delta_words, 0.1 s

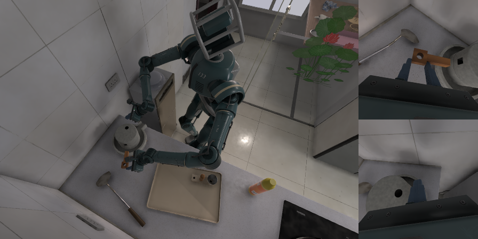R -342 918 584, -76 65 5, 7 0 100, 0. L -294 954 283, -70 71 -1, -2 -1 100, 35. Base. Camera 1101, 0 85 52, 100 0 0

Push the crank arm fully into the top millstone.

R right 5 down 18 near 1 cw 5 tipleft 1 L left 20 away 16 cw 1 close 10
